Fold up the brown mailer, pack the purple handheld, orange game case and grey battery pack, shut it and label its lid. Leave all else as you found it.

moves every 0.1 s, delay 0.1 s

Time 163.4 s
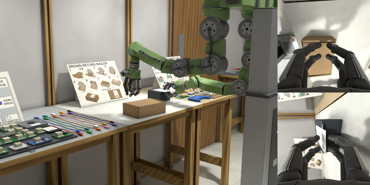C510 R550604835436534569524594475019t518483647i518518647m482517647r482484647e649581742 L489590737491599510435487575012t518514647i518486647m482486646r482514647e556547687

Rt500505500i500495500m500494500r500506500
Rt500505500i500495500m500494500r500506500
Rt500505500i500495500m500494500r500506500
Rt500505500i500495500m500494500r500505500
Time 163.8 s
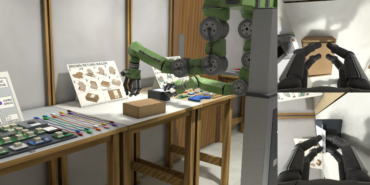C510 R550604835436534569524594475007t518490647i518512647m482510647r482491647e649581742 L489590737491599510435487575012t518514647i518486647m482486646r482514647e556547687

Rt500505500i500495500m500496499r500502499
Rt500501499i500499499r500504498
Rt500505497i500492496m500489495r500511495
R501496499t500510494i500485492m500482491r500518491
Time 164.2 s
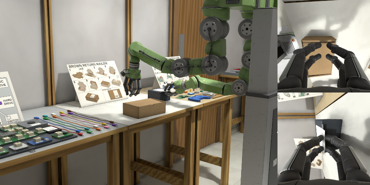C510 R550604835436534569524594475000t518493647i518508647m482507648r482492647e649581742 L489590737491599510435487575012t518514647i518486647m482486646r482514647e556547687

R504490496t500514493i500482490m500478488r500522488
R507483493i500483492
R509476491i500484492m500480489
R509470491t500512494
